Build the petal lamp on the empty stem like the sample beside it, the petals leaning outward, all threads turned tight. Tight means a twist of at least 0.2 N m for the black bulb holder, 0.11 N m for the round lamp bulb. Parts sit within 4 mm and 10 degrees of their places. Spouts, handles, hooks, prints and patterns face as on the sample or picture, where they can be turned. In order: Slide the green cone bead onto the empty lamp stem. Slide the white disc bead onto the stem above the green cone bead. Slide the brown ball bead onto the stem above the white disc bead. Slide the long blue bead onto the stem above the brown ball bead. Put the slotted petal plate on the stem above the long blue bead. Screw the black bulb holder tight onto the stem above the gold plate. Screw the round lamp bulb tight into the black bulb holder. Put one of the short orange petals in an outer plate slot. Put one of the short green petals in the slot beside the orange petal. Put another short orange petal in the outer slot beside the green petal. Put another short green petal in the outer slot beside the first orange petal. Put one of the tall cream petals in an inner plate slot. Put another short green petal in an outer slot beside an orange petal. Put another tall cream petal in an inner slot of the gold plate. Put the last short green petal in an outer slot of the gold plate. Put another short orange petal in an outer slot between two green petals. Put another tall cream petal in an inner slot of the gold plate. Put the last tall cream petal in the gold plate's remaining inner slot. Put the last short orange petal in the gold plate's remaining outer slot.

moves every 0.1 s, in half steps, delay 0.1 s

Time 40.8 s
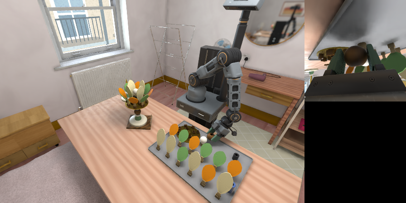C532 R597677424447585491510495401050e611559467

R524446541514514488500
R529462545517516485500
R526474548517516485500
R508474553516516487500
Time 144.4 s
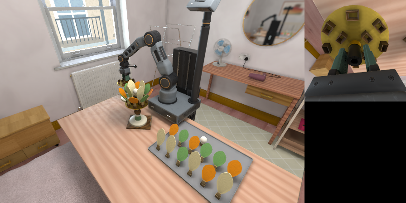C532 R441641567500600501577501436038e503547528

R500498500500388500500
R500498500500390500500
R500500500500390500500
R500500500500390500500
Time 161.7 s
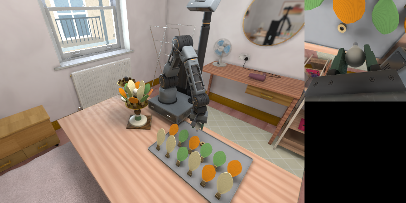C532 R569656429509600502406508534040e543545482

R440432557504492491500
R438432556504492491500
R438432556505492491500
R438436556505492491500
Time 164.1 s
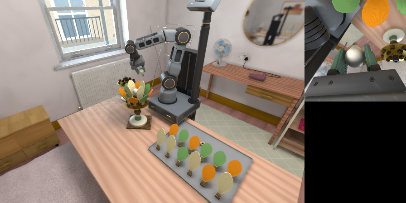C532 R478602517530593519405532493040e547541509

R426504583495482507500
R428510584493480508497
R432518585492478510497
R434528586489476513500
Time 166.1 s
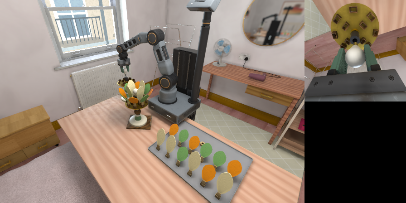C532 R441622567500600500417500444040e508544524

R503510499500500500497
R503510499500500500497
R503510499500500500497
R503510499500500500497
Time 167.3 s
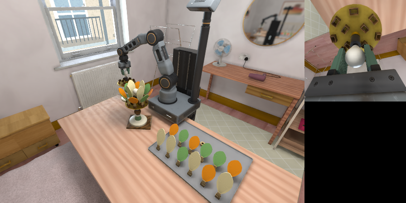C532 R441627567500600501417501444040e507545525

hold
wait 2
R501500498499544502500
R501500498499590502500
R501500498499606502500
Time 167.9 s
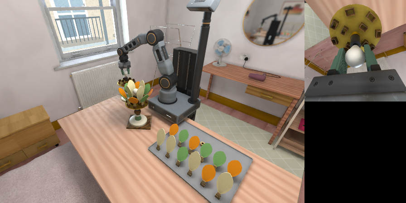C532 R441627567500600500404501473040e507545525

R501500498500608500500
R501500498500610500500
R501500498502608501500
R501500498502608501500
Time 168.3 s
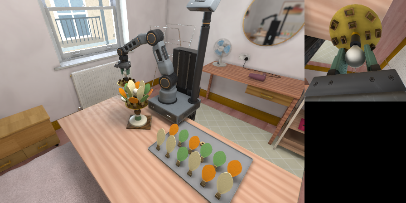C532 R441627567500600500414500552040e507545525

R501500498502608501500
R501500498502608501500
R501500498502608501500
R501500498502608501500
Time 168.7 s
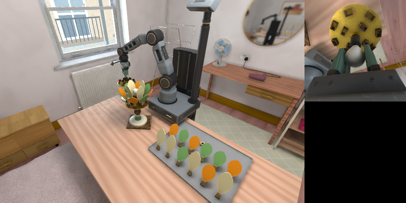C532 R441627567500600499479501598040e507545525

R501500498503610499500
R501500498503610499500
R501500498503608499500
R501500498503608499500
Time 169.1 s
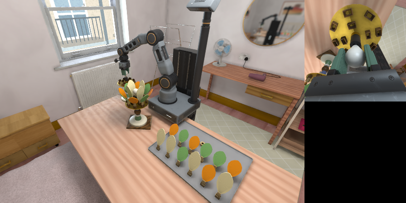C532 R441628567499600499557501582040e507545525

R501500498503608499500
R501500498501608498500
R501500498501608496500
R501500498501608496500
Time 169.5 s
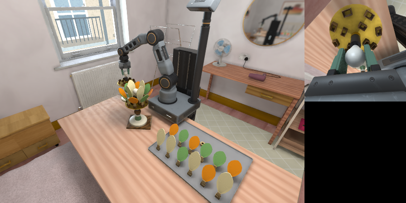C532 R441628567498600500599501515040e508545525

R501500498501608498500
R501500498500608496500
R501500498499608497500
R501500498499606497500
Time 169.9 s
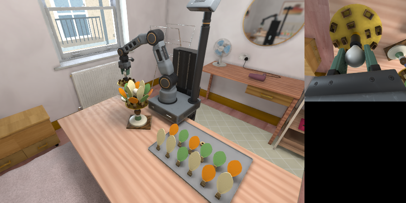C532 R441628567498600501579502438040e508545525

R501500498499606497500
R501500498499608497500
R501500498498608499500
R501500498498608499500
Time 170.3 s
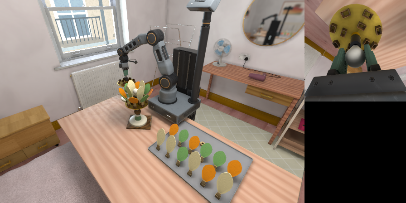C532 R441628567500600501510501401040e507545525

R501500498498602499500
R501500498498564499500
hold
hold
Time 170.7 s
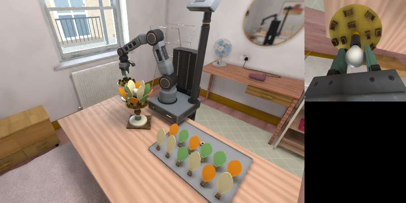C532 R441628567500600501462501407040e507545525

hold
R501500498497500501510
hold
hold
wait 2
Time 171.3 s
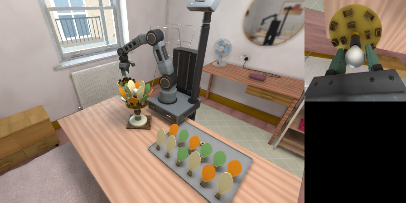C532 R441628567500600500462500407050e507545525

R499500502500500500500
hold
R500500500498500499500
R501500498498476499500
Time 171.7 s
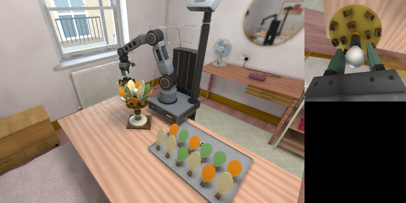C532 R441628567500600500462500407050e507545525

R500500500499430502500
R498498499499400502500
R500498500500390500500
R500500500500390500500
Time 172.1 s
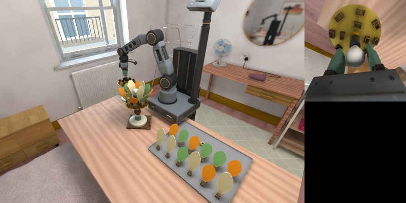C532 R441628567500600500526500404050e507545525

R500500500500390500500
R500500500498390499500
R500500500498390499500
R500500500500388500500
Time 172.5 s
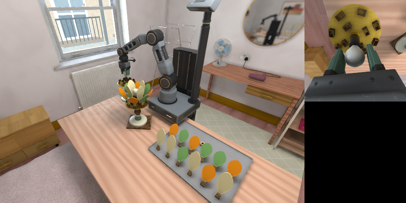C532 R441628567501600500589499454050e507545525

R500500500500388500500
R500500500500390500500
R500500500500390500500
R500500500500390500500
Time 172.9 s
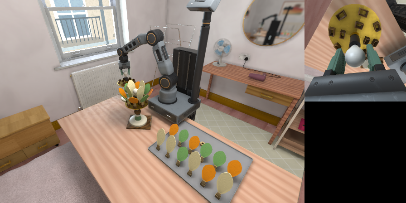C532 R441628567500600501593499536050e507545525

R500500500498390499500
R500500500498390499500
R500500500500390500500
R500500500500390500500
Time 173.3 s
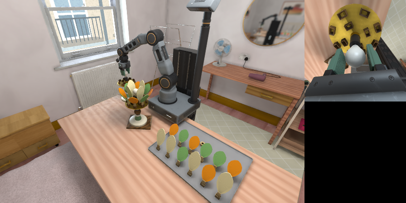C532 R441628567500600501537499593050e507545525

R500500500500388500500
R500500500498388499500
R500500500498390499500
R500500500499390502500
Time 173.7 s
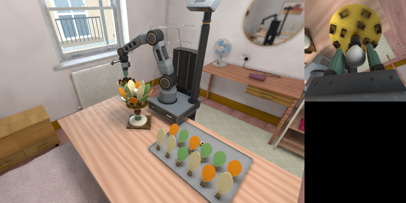C532 R441628567500600500455500589050e507545525

R500500500499390502500
R501500498500390500500
R498500499500390500500
R498500499500390500500
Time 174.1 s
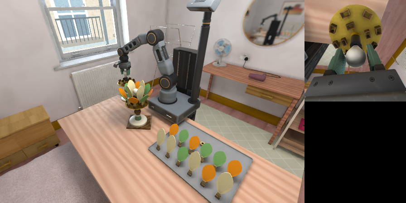C532 R441628567499600500404499527050e507545525

R500500500500390500500
R500500500500390500500
R500500500500390500500
R500500500500414500500
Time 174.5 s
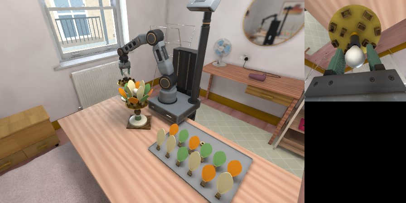C532 R441628567500600500415500447050e507545525

R501500498500458500500
hold
R500498500
R500498500500500500497
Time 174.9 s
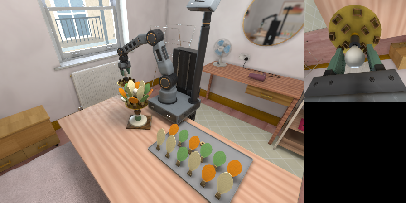C532 R441628567500600500426500432050e507545525

hold
hold
R500500500498500499497
hold
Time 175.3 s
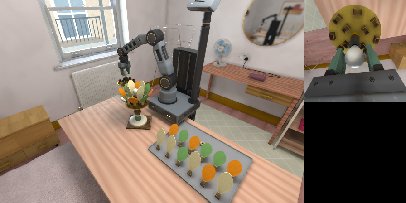C532 R441628567500600499426499432044e507545525

R499500502500500500497
R500500500
R500500500500500500497
hold
R500500500500500500497
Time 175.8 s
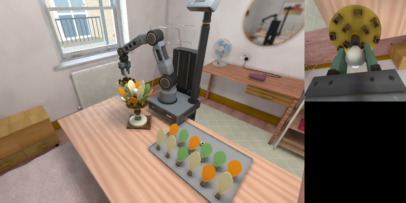C532 R441628567500600499426499432040e507545525

R498500499500500500497
R498500499500500500497
R500500500500500500497
R500500500500500500497
R500500500500500500497
R498500499500500500497
R498500499500500500497
R498500499500526500497
R498500499502570501497
R500500500502600501497
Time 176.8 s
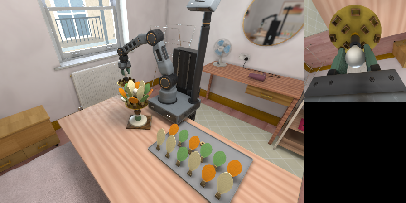C532 R441628567500600500412499452040e507545525

R500500500500610500500
R500500500500610500500
R500500500500610500497
R500500500501610498497
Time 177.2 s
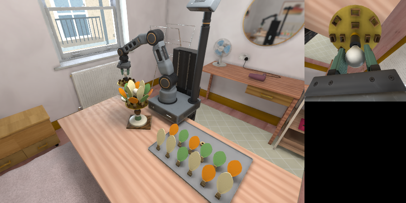C532 R441628567499600500405499532040e508545525

R500500500501610498497
R502500501500610500500
R503500499500610500500
R503500499501612498500
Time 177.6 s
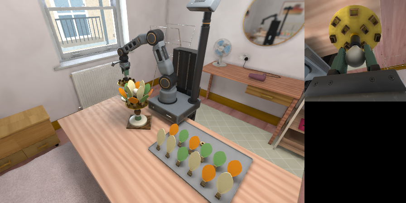C532 R441628567499600501460499592040e508545525

R503500499501612498500
R503500499501610498500
R503500499501610498500
R503500499501610498500
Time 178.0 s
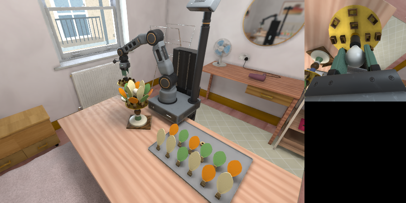C532 R441628567499600501541499591040e507545525

R503500497501610498500
R503500497501612498500
R503500497501612498497
R501500496501610498497
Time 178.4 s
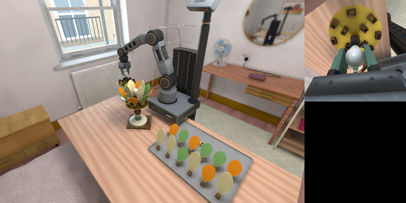C532 R441628568500600501595500530040e507545525

R501500496501610498497
R501500496501610498497
R501500496501610498500
R501500496501610498500
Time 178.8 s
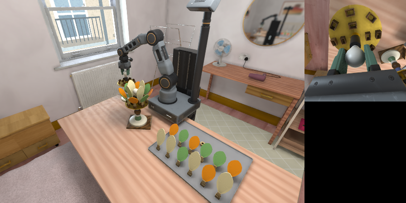C532 R441628568500600501587500450040e507545525

R500500496498610499500
R500500496498612499500
R499500497500612500500
R499500497500610500510
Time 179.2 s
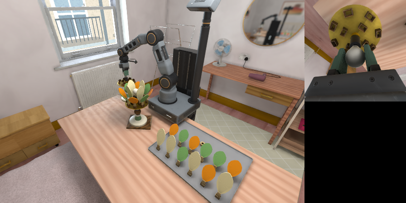C532 R441628567500600500521500402040e507545525

R499500497498610499500
R499500497498586499500
R499500497500542500500
hold
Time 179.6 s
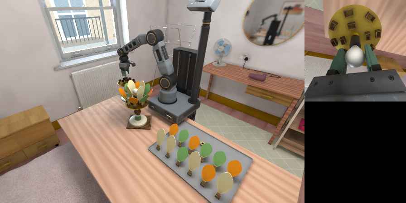C532 R441628567500600500462500407050e507545525

hold
hold
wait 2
R500500500500454500500
R500500500500408500500
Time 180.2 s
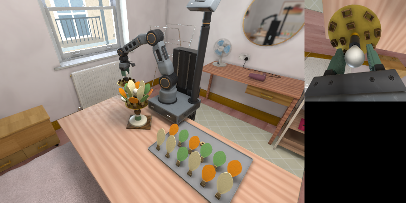C532 R441628567500600500475500403050e507545525

R500500500500390500500
R500500500498390499500
R500500500498390499500
R500500500500390500500
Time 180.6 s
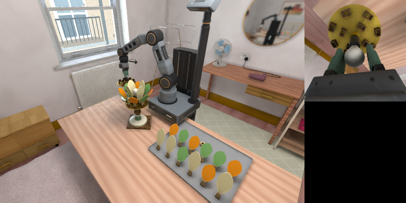C532 R441628567501600499554499416050e507545525

R500500500500388500500
R500500500500388500500
R500500500500390500500
R500500500498390499500
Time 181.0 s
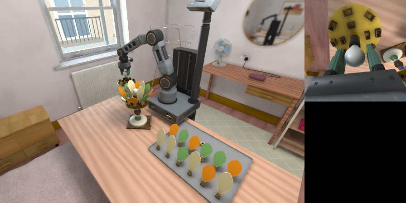C532 R441628567501600501599500484050e507545525

R500500500498390499500
R499500502499390502500
R500500500499390502500
R500500500500388500500
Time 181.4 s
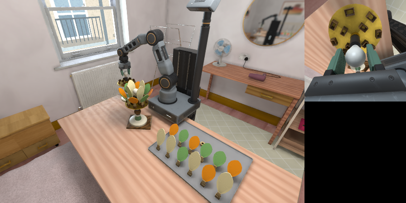C532 R441628567500600501578500562050e507545525

R500500500500388500500
R500500500500390500500
R500500500500390500500
R500500500500390500500
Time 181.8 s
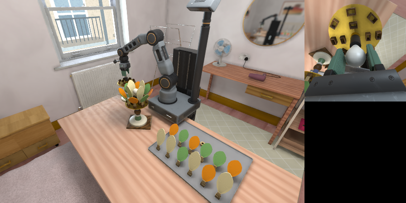C532 R441628567499600501506499600050e507545525

R500500500500390500500
R500500500500390500500
R500500500500390500500
R500500500500390500500
